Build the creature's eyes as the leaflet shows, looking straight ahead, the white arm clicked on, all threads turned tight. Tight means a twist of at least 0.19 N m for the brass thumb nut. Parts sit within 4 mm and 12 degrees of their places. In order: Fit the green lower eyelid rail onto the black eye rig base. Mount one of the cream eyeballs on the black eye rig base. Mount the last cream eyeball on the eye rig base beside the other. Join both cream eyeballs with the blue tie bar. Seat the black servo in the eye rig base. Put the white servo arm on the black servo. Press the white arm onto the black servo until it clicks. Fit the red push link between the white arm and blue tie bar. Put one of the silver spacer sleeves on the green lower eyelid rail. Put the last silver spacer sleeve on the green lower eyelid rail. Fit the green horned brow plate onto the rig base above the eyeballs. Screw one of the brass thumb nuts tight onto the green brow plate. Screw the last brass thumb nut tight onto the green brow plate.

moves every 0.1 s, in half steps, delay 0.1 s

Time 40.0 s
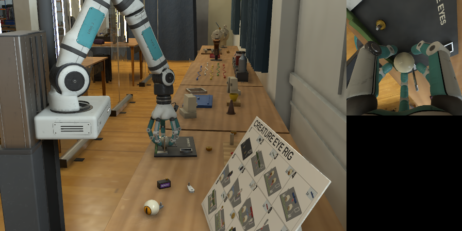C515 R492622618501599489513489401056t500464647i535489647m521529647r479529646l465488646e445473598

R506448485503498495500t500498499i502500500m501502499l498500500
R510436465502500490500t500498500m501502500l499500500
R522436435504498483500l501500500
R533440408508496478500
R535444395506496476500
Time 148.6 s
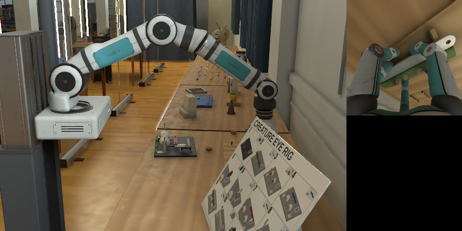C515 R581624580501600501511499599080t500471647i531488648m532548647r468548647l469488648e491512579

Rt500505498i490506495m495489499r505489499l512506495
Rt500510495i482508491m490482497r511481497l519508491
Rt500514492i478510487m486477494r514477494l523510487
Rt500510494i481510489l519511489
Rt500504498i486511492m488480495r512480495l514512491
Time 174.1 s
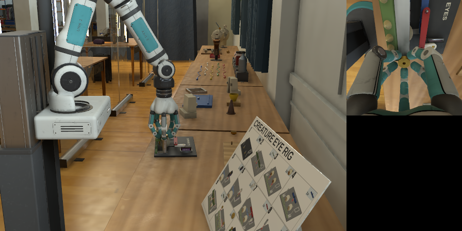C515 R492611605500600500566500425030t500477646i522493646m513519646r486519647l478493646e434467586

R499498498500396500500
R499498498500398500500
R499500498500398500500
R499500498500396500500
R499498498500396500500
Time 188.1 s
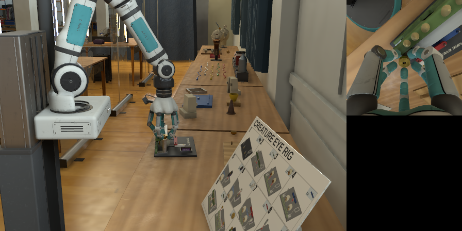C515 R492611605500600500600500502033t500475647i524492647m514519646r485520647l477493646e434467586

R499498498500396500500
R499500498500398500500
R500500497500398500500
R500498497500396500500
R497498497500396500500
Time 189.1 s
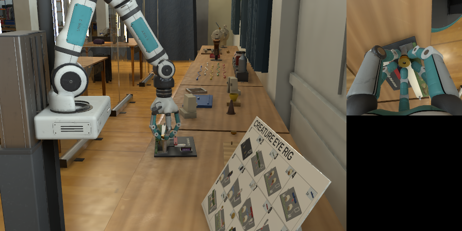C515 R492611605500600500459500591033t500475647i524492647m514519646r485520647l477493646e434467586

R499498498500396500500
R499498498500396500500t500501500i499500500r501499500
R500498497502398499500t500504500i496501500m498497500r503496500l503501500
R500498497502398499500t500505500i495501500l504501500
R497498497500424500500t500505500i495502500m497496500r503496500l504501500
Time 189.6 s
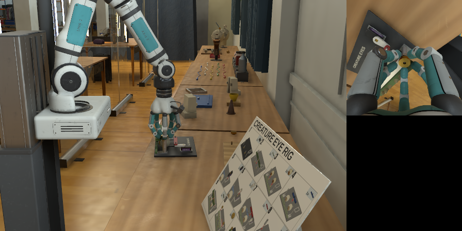C515 R492611605500600500401500516029t500478647i522493647m513518646r487518647l478493646e434467586

R497500497500466500500t500501500i499501500m500499500r501499500l501500500
Rt500504498i494502497m496495497r504494497l506502497
Rt500509495i488504493m493490494r508489493l512504494
R499498498t500512494i484505491m490486491r511486490l516505491
Rt500510495i487504493m492489493r509488492l513504493
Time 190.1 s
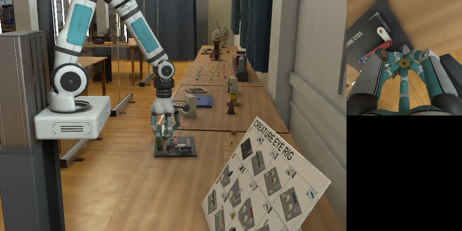C515 R492611605500600500400500491021t500482646i517495645m511515646r489514646l483494645e434467586

R499498498500528500500l512505493
R499498498500570500500i487504493m491489493
R499496498500596500500m491488492r509487491
R499498498500602500500t500511494i486505492r509486491l514505492
R499498498500604500500i485505491m490487491
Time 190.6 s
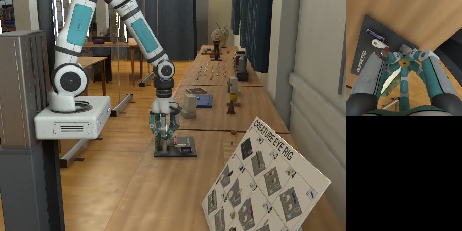C515 R492612605500600500410500544020t500482646i517495645m511515645r490514646l483494645e434467586

R499496498500604500500
R499498498500604500500
R499498498500604500500
R499496498500604500500
R499498498502604499500
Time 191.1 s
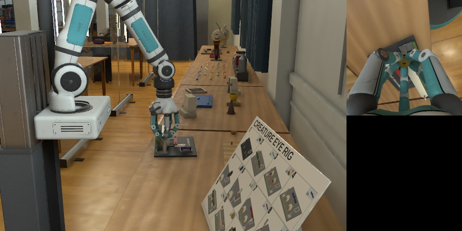C515 R492612605500600500488500599020t500482646i517495645m511515645r490514646l483494645e435467586

R499498498502604499500
R499496498500604500500
R500498497500604500500
R499498498500604500500
R499496498500604500500
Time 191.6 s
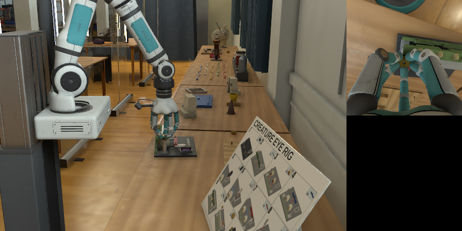C515 R492612605500600500576500564020t500482646i517495645m511515645r490514646l483494645e435467586

R499498498502604499500
R499498498502604499500
R499496498500604500500
R499498498500604500500
R499498498502604499500
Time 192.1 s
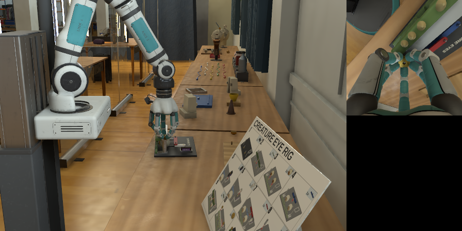C515 R492612605500600499596500471020t500482646i517495645m511515645r490514646l483494645e435467586

R499498498502604499500
R500498497500604500500
R500498497500604500500
R499498498502604499500
R499498498502604499500
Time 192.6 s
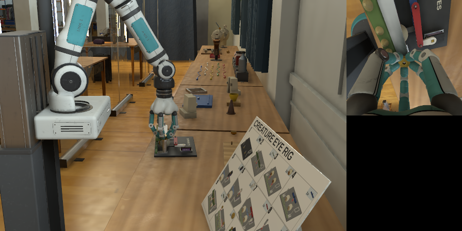C515 R492612605500600500528500404020t500482646i517495645m511515645r490514646l483494645e435467586

R499496498500604500500
R499496498500604500500r509486490l513506492
R499498498500604500500
R499498498500604500500
R499498498500590500500i486506492r504482490l514504492
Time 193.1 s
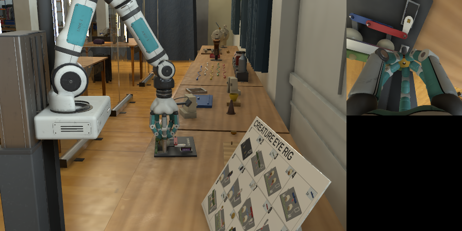C515 R492612605500600500435500424020t500482646i516494645m512514645r494517646l483496645e435467586

R499496498500552500500i487507492r500480491l515502492
Rt500507496i492506495m492493495r501487494l510500495
R499496498502500499500t500502499i499502499m498499499r500498499l503500499
R499494498502482499500t500499500i501501500m500501500r500502500l500500499
R499494498499444498500i501500500m500501500l500500499
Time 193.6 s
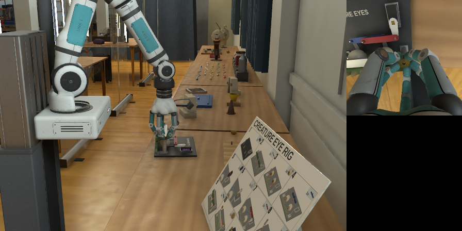C515 R492612605500600500415500447021t500481646i516492645m512514646r495518645l481497646e435467586

R499496498499412498500t500499500i501500500m500501500r500501500l500500499
R497496500500398500500r500501500l500500499
R497498497500396500500t500497500i503499500m502502499r499503500l497500500
R497500497500396500500i503499499r499503499
R499500498500396500500r499502500l499500501
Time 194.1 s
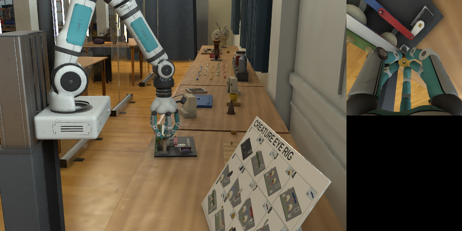C515 R492611605501600500485500401027t500479646i519492646m513516645r494521646l479496645e434467586

R499498498500398500500t500498500i503500501m501502501r496500501l499498501
R499498498500398500500m500502501r494499501
R497498497500396500500i502501501m500502501r494499501l499497501
R500500497500396500500t500499501i502501501l498498501
R500500497500396500500r497499500
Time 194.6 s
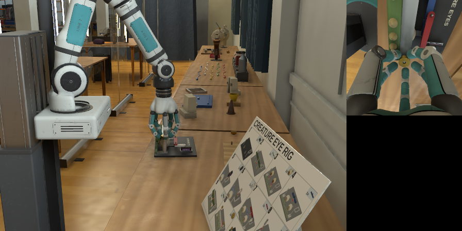C515 R492611605501600500574500433032t500476646i522492646m514519646r488521646l478493646e434467586

R499498498500396500500t500499500m500501500
R499498498500398500500r499500500
R499498498500398500500
R497498497500396500500
R497498497500396500500
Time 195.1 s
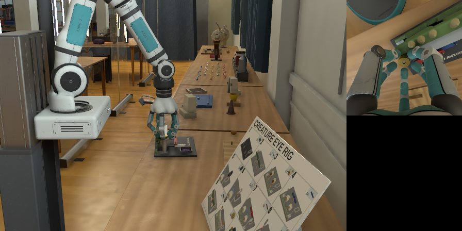C515 R492611605500600500597500525033t500475646i523493647m514520646r486520646l476493647e434467586

R499500498500398500500
R500500497499398498500
R500498497499396498500
R499498498500396500500
R499498498500396500500
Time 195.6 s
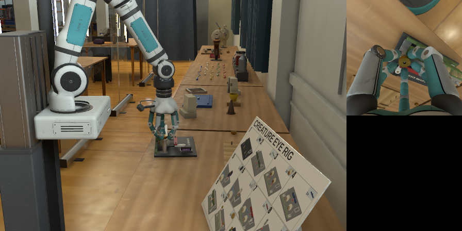C515 R492611605500600500532500595033t500475646i524493647m514520646r486520646l476493647e434467586

R499500498500396500500
R499500498500398500500
R499498498500398500500
R499498498500396500500
R499498498500396500500
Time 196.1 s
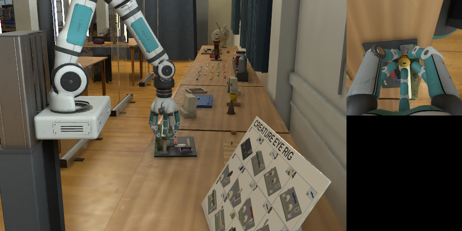C515 R492611605500600500439500579033t500475646i524493647m514520646r486520646l476493647e434467586

R497498497500396500500t500501500i498500500r500499500l502500500
R497498497502396499500t500504500i495501500m498497500r502496500l505501500
R499500498502400499500
R500500497500434500500t500504500i495502499m498497500r503496500l505502499
R500498497500474500500t500504500i497501500m498497500r503497500l503501500
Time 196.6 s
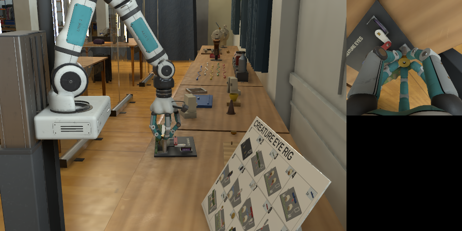C515 R492611605500600500400500497027t500478646i520494647m513518646r487517646l480494647e434467586

Rt500502499i495502498m498497498r503497498l505501498
Rt500506497i490503495m494492495r506492495l510503495
R499498498500504500500t500510494i484505490m491487491r509487491l516505490
R499498498500536500500t500514492i480506487m489484489r512484488l520507487
R499498498500578500500i480507487
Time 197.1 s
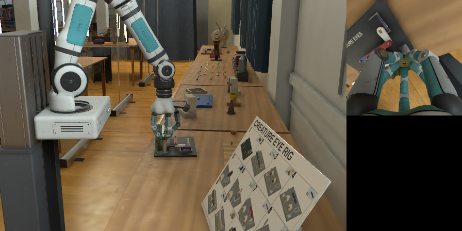C515 R492612605500600500400500496020t500482645i517494646m511515645r490515645l484494646e435467586

R497496497500600500500
R497496497500604500500r510484489
R499496498500604500500r509483489
R499496498500606500500
R499496498500606500500
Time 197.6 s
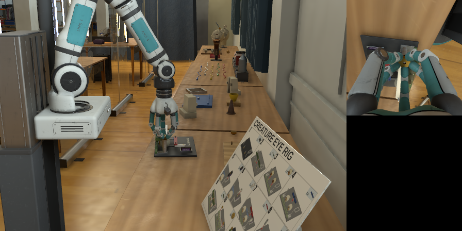C515 R492612605500600500438500578020t500482645i516494646m511515645r490515645l484495645e435467586

R499496498500604500500
R499496498500604500500
R499496498500606500500
R499496498500606500500t500512493i482514487m488486489r507482488l520503488
R499496498502606499500i484518487r506481488l520501488
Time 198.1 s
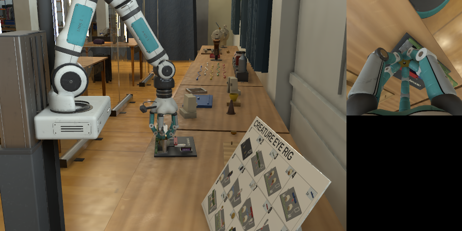C515 R492612605500600500533500594020t500482645i513487645m513513645r492516645l484497645e435467586

R499496498502606499500i485518487m486487489r505480488
R499496498500604500500
R499498498500604500500
R500498497500606500500m492483490l519506488
R500496497500606500500i483512488r511484489l519509488
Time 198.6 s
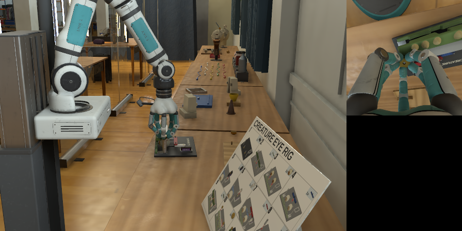C515 R492612605500600500597500523020t500483644i516495645m507517645r487513645l485492645e435467586

R500498497500602500500
R500498497502568499500t500511494i482510488m494482489r512485489l518510488
R500498497502528499500
hold
hold
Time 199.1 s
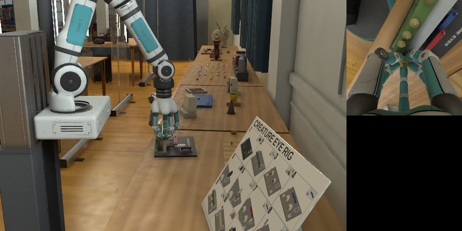C515 R492612605500600501593500463019t500483645i516495645m509516645r489514645l484493645e435467586

R500498497500542500500
R500498497500586500500m493482489l518510488
R500498497500602500500
R500498497500600500500
R500498497500568500500
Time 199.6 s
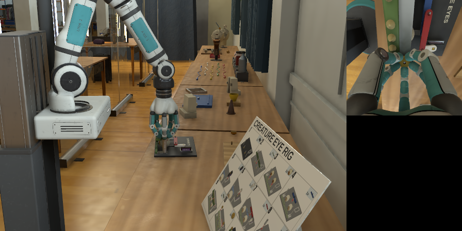C515 R492612605500600500554500416020t500482645i516494645m511514645r491515645l484496645e434467586

R500498497500528500500i482514487m490484489r507481489l519505488
hold
Ri484516487m488486489r505479488l520502487
R500498497500502500500
R500498497500534500500i484517487m488486489r504479488
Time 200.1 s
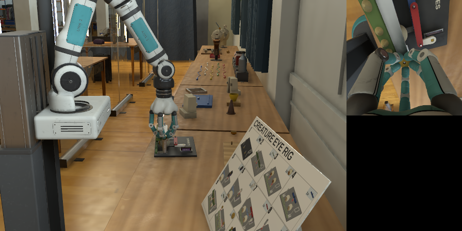C515 R492611605500600500535500406019t500483645i515492645m512513645r492516645l483497645e434467586

R500500497500574500500i484518487l521502487
R500500497500594500500
R499498496500596500500
R499498496500566500500i485519487m488487490r504479488l521501488
R499500498500528500500
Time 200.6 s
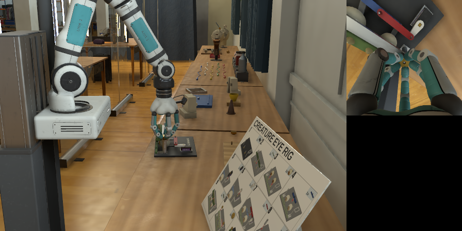C515 R492611605500600501467501406019t500483645i515492645m512512645r491516645l483497645e434467586

Ri485520487m486489490r503478488l522499487
hold
Rt500508495i487517489m489490491r504480489l519499489
Rt500503498i494505496m495496497r502492496l508499496
R499500496t500499500i500499500m500499500r502503501l499500500
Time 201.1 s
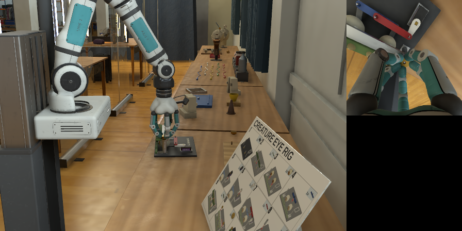C515 R492611606500600501462501408018t500484644i515493645m512513645r487511644l484497645e434467586

Rt500498501m501500500r501504501
Ri501501500r501504501l499500500
Rt500499500i501501500m500501499
Rt500497500i503501500m501502500r501504500l498499500
Rt500497500m501503500r501505500
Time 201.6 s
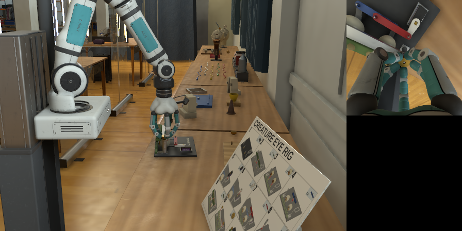C515 R492611605500600501461501408023t500482645i517491646m514514645r487516646l481497646e434467586

Ri503500500m501502500r501504500l498499500
Ri501500500m500501500r500502500
Rt500499501i503500501m500502501r499500501l498498501
Rt500498502i504500501m500503502r498500501l498497501
Rt500497502i504501501r498500501l498497501
hold
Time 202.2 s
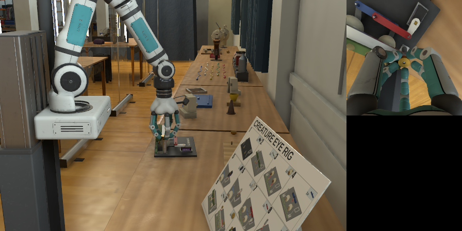C515 R492611605500600500461500408030t500477646i522492646m515518646r487520646l478495646e434467586

Rt500499500m500501500l498498501
hold
R500488500500498500500l498498501
R501474502500494497500l497498501
R509472508502484493500t500496500i504499500m502504500r497504500l496498500
R518478516502470490500t500495500
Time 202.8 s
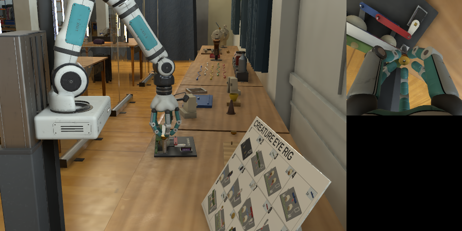C515 R493608606502600501465501406032t500476646i523492647m515519647r486520647l476492647e432466585

R529488525504458486500r497503500
R537496532504450483500i502499500m501502500
R538500533502446480500l499500500
R538500533501444479500
R539498535498444478500
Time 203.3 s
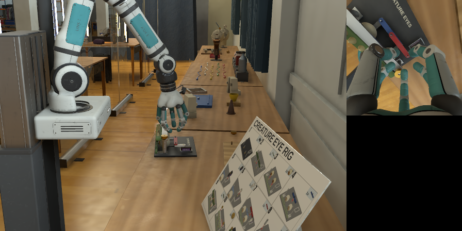C515 R502606615515599507509505401041t500471646i527491647m517523646r483523647l473491647e432466586

R542498535495442478500
R544498537493440480500
R546498540492440481500
R545498541489438483500
R546498543486436486500
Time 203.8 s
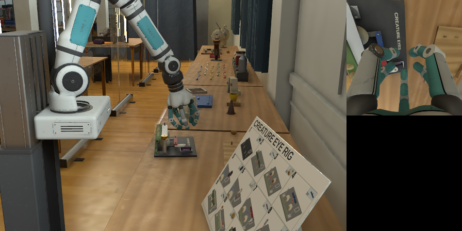C515 R515606626528595513561493421041t500471646i527491647m517523647r483523647l472491647e437468590

R547498541484436484500
R549498540483436486500
R549498543483436488500
R549498543481436490500
R549498543481436490500
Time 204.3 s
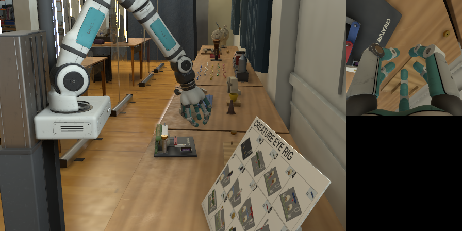C515 R529606638530594515593474474041t500471646i527491647m517523647r483523647l472491647e446473596

R549498543481436490500
R547500541481436490500
R549500543483436488500
R549500543481436487500
R547500541480436488500
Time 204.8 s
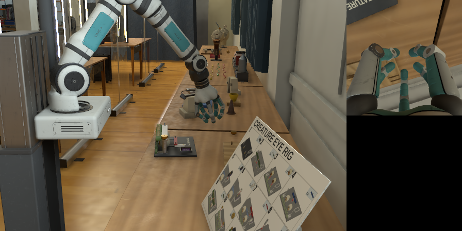C515 R543606651530594517587466537041t500471646i527491647m517523647r483523647l472491647e456479602

R549502543481436490500
R549502543483436488500
R547504541481436487500
R546504540481440487500
R542516535485450492500
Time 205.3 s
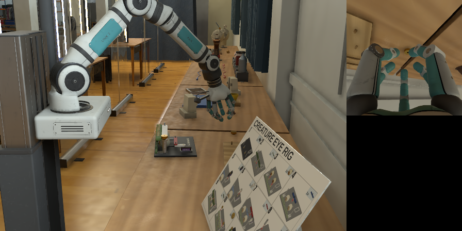C515 R557608663530594517544471585041t500471646i527491647m517523647r483523647l472491647e466489609

R537528529489462493500
R525530518495478494500
R513524510499490496500
R505514503
hold
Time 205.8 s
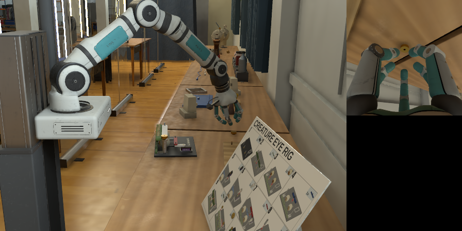C515 R565615669530594517520476595041t500471646i527491647m517523647r483523647l472491647e473499614

hold
hold
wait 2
R500502500498500504500
R503506500495502509500
R507512502493502514500
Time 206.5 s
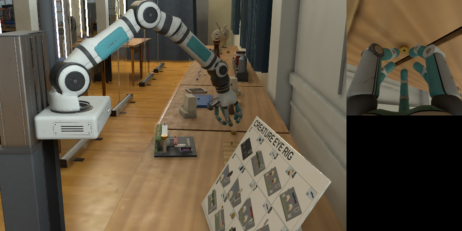C515 R565616669528595516521477595041t500471646i527491647m517523647r483523647l472491647e474500615

R508516504490500516500
R509522505488500520500
R511524507488502523500
R509522505487502522500
R508520504490500519500
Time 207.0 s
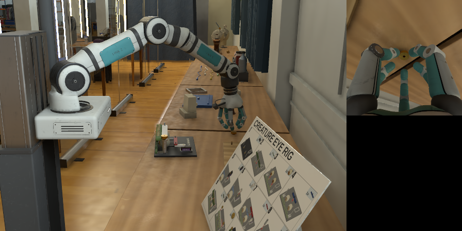C515 R568622671510599506525492596041t500471646i527491647m517523647r483523647l472491647e481514619

R505522503493500514500
R503524500495500509500
R500518500
R499510498
R499504498
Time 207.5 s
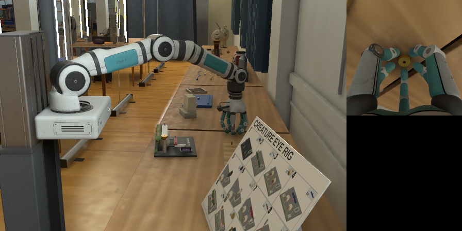C515 R569628671500600500526500597041t500471646i527491647m517523647r483523647l472491647e486531622

hold
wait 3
R497496497
hold
R496496498
hold
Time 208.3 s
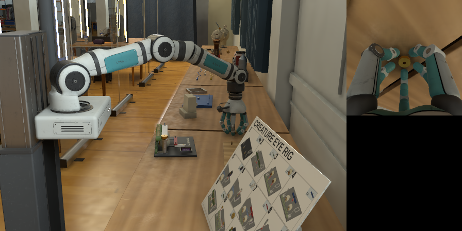C515 R569629671500600500526500597041t500471646i527491647m517523647r483523647l472491647e486531622

hold
hold
Rt500503500i497501500m498497500r502497500l504501500
Rt500507500i493502500m496494500r504494500l507502500
Rt500509500i490503500m494492500r506492500l510503500
Rt500505500i495502500m497496500r503496500l506502500
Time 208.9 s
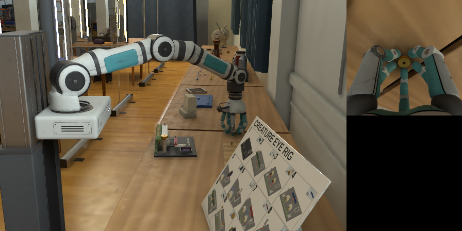C515 R569629672500600500526500597033t500476646i524492647m514520647r485520647l477492647e486531622

Rt500505500i495502500m497496500r503495500l506502500
Rt500502499i497501498m498497498r502497498l504501498
Rt500506497i490503495m494492495r506492495l510503495
Rt500510495i486505492m491487492r509488492l514505491
R497494497t500510495i486505492m491487492l515505491
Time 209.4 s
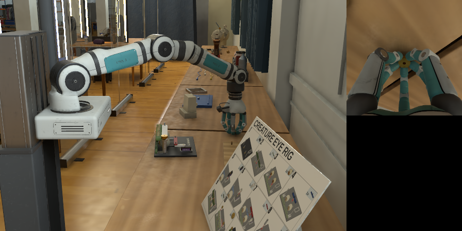C515 R569629672500600500526500597021t500481646i517494646m511515646r489514646l483494646e486531622

R497490497r508489493
R497482497500502497500l513506492
R496472495502502496500
R495466497505500493500i486504492
R493466495508500488500
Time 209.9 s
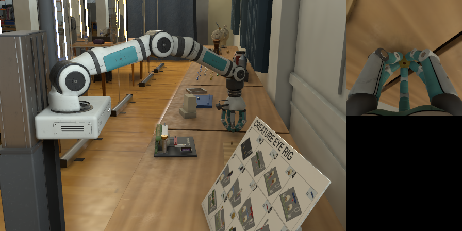C515 R569625671502600501526498596020t500482646i517494646m511515646r490514645l484494646e485527622

R491468495508500485500
R489470493507500486500t500510495i485505492m491487492r508488493l514506492
R492476494505500491500t500510494m491487491r508488492
R495482497505500493500i485505491m491486491
R496488498503500495500t500511494i484505491l515506491
